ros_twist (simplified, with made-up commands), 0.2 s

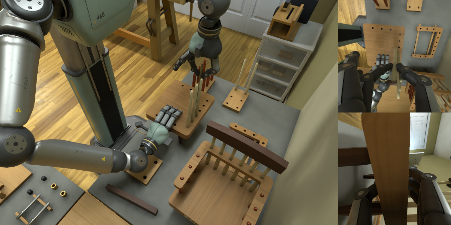R 428 -68 133, 1 100 1, -1 -1 100, 20, tips 0 -19 145, 23 18 146, 0 18 146, -23 18 146. L 489 -11 330, -3 1 -100, 100 -2 -3, 3, tips 0 11 144, 23 -81 144, 0 -10 145, -23 -81 144. Base. Camera 694 -522 823, -33 52 -79, 84 54 0

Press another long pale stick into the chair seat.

right_twist: {linear: {x: 0.000, y: 0.000, z: 0.000}, angular: {x: 0.00, y: 0.00, z: 0.00}}
right_gripper: {position: 0.005}
right_thumb: {thumb_x: 0.000, thumb_y: 0.000, thumb_z: 0.000}
right_index: {index_x: 0.000, index_y: 0.000, index_z: 0.000}
right_middle: {middle_x: 0.000, middle_y: 0.000, middle_z: 0.000}
right_ring: {ring_x: 0.000, ring_y: 0.000, ring_z: 0.000}
left_twist: {linear: {x: 0.002, y: 0.003, z: 0.002}, angular: {x: 0.00, y: 0.00, z: 0.00}}
left_gripper: {position: 0.000}
left_thumb: {thumb_x: 0.000, thumb_y: 0.000, thumb_z: 0.000}
left_index: {index_x: 0.000, index_y: 0.000, index_z: 0.000}
left_middle: {middle_x: 0.000, middle_y: 0.000, middle_z: 0.000}
left_ring: {ring_x: 0.000, ring_y: 0.000, ring_z: 0.000}
cmd_vel: {linear: {x: 0.000, y: 0.000}, angular: {z: 0.00}}
